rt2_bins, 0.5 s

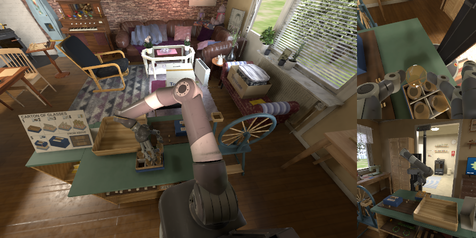R 463 132 185, -40 -55 -74, -83 56 3, 39, tips 0 -33 176, 30 101 174, 0 29 178, -30 94 176. Base. Camera 32 133 914, 63 -20 -75, -29 -96 0

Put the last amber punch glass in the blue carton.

0 126 138 129 127 128 158 214 128 128 128 128 128 128 128 128 128 128 128 128 128 128 128
